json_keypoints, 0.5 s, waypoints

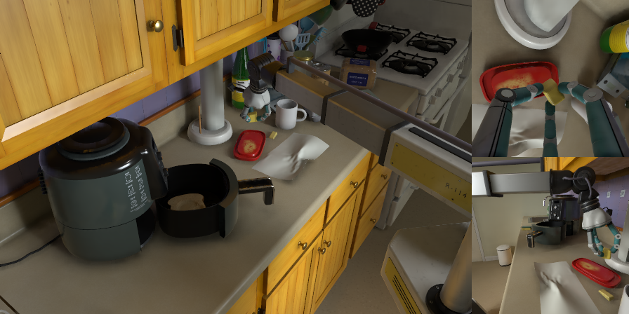R 863 366 112, 38 3 -92, 54 -82 20, 28, tips 0 -21 146, 20 12 147, -19 11 147. Camera -451 610 881, 81 -11 -58, -14 -99 0
{"arm": {"points": [817.2, 362.1, 222.6, 850.3, 385.3, 107.1, 876.5, 345.8, 116.7], "thumb": [0.0, -21.3, 146.3], "index": [19.8, 11.8, 147.3], "middle": [-19.4, 10.8, 146.6]}}

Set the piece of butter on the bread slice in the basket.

{"arm": {"points": [818.9, 362.2, 241.3, 854.2, 379.4, 126.6, 872.6, 351.8, 133.2], "thumb": [0.0, -19.0, 145.4], "index": [16.2, 9.5, 145.2], "middle": [-16.4, 9.6, 145.3]}}
